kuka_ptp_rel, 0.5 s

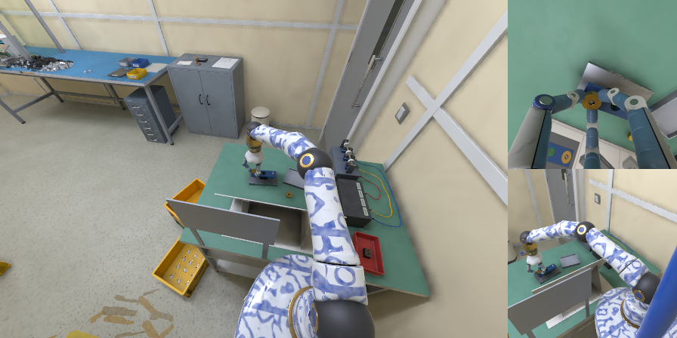R joints -7 69 48 56 -47 71 135, 609 282 70, 0 0 -100, 4 -100 0, 23, tips 0 -20 146, 16 9 146, -17 10 146. Torso joints 595. Base. Head 11 49. Camera 17 167 767, 65 13 -75, 20 -98 0

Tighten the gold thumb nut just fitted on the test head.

PTP_REL {A1 -1.25, A2 -1.27, A3 -3.73, A4 0.17, A5 3.68, A6 -1.37, A7 17.65}
GRIP(8.4)
